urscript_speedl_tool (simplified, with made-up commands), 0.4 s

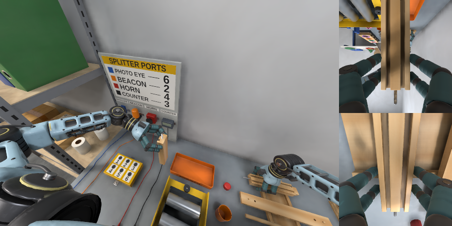R 479 671 205, 2 100 0, -26 0 -97, 56, tips 19 -36 131, 19 36 131, -19 36 131, -19 -36 131. L -37 425 285, 85 42 -33, 36 0 93, 42, tips 19 29 130, 19 -29 131, -19 -29 131, -19 29 131. Base. Head 22 41. Camera 699, 0 66 75, 100 0 0

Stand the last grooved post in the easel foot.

right: speedl(in_tool([-0.038, 0.003, -0.017, 0.01, 1.14, 0.00]), a=5)
right: rq_move(126)
right: set_thumb([0.000, 0.000, 0.000])
right: set_index([0.000, 0.000, 0.000])
right: set_middle([0.000, 0.000, 0.000])
right: set_ring([0.000, 0.000, 0.000])
left: speedl(in_tool([0.000, 0.000, 0.000, 0.00, 0.00, 0.00]), a=5)
left: rq_move(195)
left: set_thumb([0.000, 0.000, 0.000])
left: set_index([0.000, 0.000, 0.000])
left: set_middle([0.000, 0.000, 0.000])
left: set_ring([0.000, 0.000, 0.000])
set_base([0.000, 0.000, 0.000])
set_head([0.00, 0.00])
